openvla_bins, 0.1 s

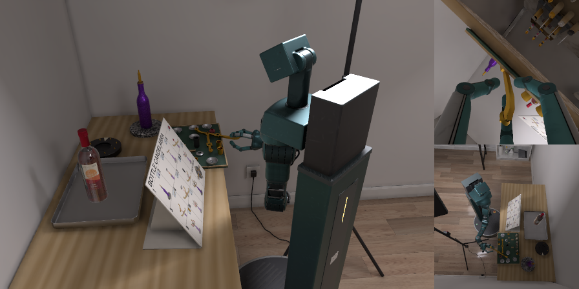R 77 -34 1741, -98 -12 16, -20 67 -72, 30, tips 0 -23 153, 21 12 152, -20 12 152. Base. Camera 901, -2 -85 -52

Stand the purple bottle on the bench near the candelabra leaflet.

129 127 123 128 128 128 82 128 124 128 132 130 128 124 130 128 128 128 128
